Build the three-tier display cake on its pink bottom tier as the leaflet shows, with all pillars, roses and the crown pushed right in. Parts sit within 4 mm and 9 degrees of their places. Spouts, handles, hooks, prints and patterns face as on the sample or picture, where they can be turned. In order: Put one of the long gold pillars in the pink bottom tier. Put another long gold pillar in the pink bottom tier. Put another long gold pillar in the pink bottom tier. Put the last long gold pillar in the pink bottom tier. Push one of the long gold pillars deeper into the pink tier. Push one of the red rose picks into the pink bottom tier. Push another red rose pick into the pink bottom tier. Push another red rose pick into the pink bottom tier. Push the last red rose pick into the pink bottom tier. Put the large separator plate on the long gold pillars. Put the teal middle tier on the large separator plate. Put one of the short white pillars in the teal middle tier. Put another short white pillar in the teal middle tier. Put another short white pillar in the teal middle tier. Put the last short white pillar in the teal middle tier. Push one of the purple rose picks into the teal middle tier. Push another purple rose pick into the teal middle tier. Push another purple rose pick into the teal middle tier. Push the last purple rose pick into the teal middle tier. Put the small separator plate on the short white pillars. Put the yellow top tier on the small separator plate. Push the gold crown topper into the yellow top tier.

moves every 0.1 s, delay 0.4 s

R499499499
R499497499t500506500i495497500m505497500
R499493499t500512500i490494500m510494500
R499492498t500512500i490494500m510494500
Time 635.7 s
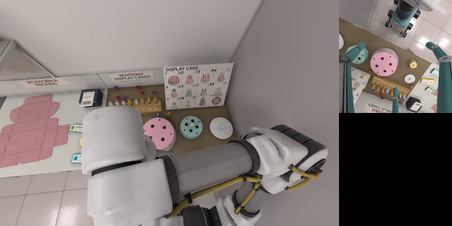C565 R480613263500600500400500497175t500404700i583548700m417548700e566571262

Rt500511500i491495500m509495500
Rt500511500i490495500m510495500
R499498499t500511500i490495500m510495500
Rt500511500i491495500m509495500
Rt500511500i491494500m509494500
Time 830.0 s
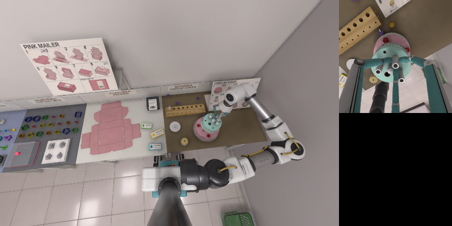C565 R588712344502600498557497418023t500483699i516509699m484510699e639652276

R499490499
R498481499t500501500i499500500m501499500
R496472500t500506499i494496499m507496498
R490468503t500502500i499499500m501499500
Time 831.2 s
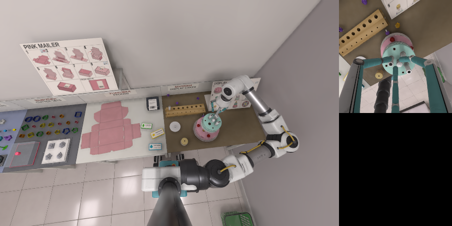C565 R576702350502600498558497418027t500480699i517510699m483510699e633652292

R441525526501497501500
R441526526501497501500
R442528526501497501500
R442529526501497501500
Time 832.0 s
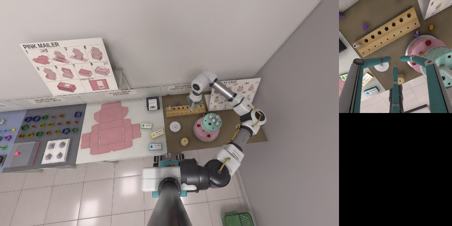C565 R538717368501600498563498422028t500480700i518510699m482510699e608660322

R447537524501497501500
R449539523502497501500
R454540521
R461539517
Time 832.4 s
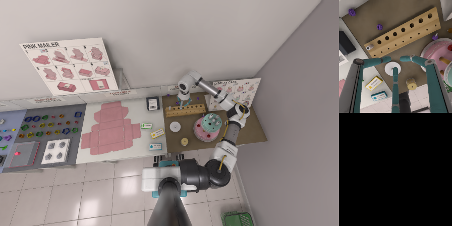C565 R521728376501600498566498425028t500480700i518510699m482510699e592665332

R473534511501499500500
R484525506
R492514502
hold
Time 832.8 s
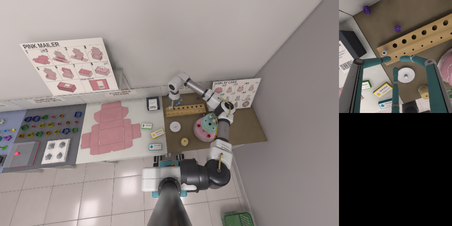C565 R505741384501600499568498427028t500480700i518510699m482510699e578671337

hold
hold
hold
R499503500
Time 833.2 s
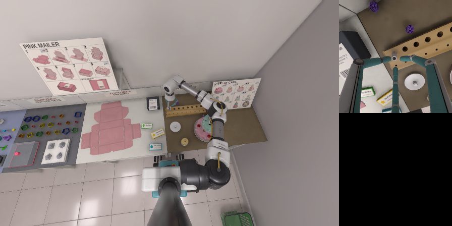C565 R500749386501600499568498427028t500480700i518510699m482510699e573674338

R499508501501500501500
R499515501
R499519500
R499519499
R498516499
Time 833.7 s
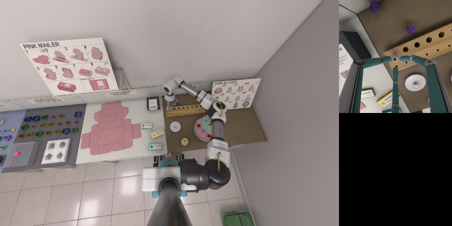C565 R500750387501600499568499427028t500480700i518510699m482510699e573674338

R499510499
hold
hold
Rt500503500i498499500m501499500
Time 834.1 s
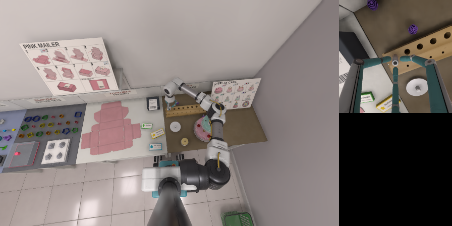C565 R499757387500600500568500427028t500480700i518510699m482510699e573677337

Rt500509500i493496500m506496500
Rt500501500i499499500m501499500
Rt500506498i493496498m507496498
Rt500503500i498499500m501500500
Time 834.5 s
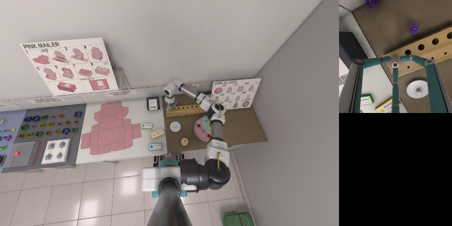C565 R499758387500600500568500427028t500480700i517510699m482510699e573678337

Ri497498501m503499501
Rt500501500i498499500m502499500
Rt500506496i489493495m510494496
R499499499t500512495i483490492m516491493
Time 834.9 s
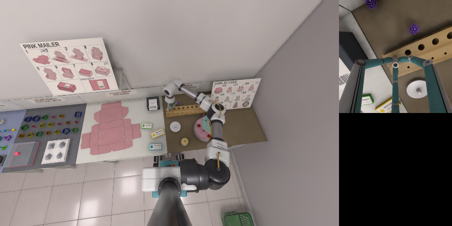C565 R499758387500600500568500427015t500487699i512507699m487507698e573678337

Rt500512495
R499497499
R499490499i485490493
R500481499i484490493m516491493
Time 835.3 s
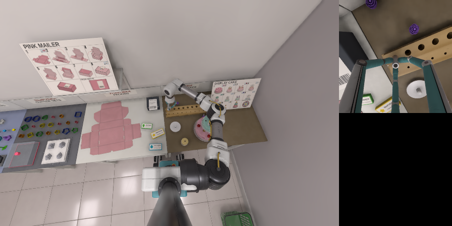C565 R499758387500600500568500427012t500488698i510506699m488506698e573678337

R502468497500498500500t500512496
R506458494500496500500i483489492m517491493
R516451486500493500500
R528449478500490500500t500513496i482489492
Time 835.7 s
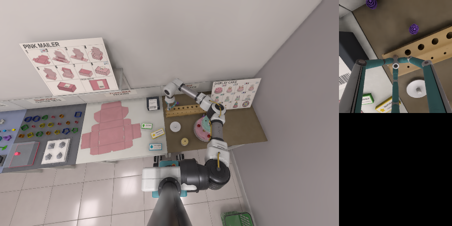C565 R499756387500600500568500427012t500488698i510506698m488507698e573677337

R539450471500487500500
R544453467500485500500
R547456465499484500500
R548459464499482500500
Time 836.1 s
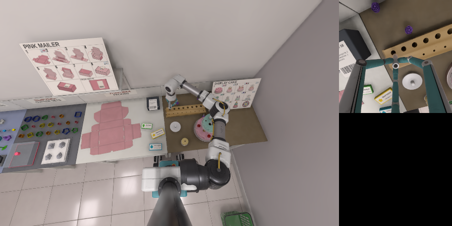C565 R504742384500600500573501432012t500488698i510506698m489507698e580671337

R549460463499481499500
R550462462499481499500
R550464461499481499500
R551465461499480500500
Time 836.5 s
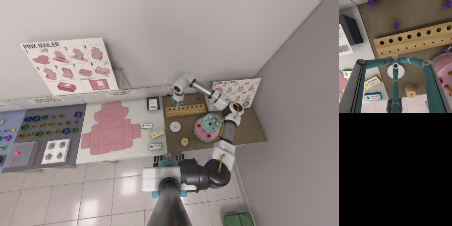C565 R519727374499600501584501446012t500488698i510506698m489507698e597664330

R551466461499480500500
R552467461499480499500
R552469460499481499500
R553471460499482499500
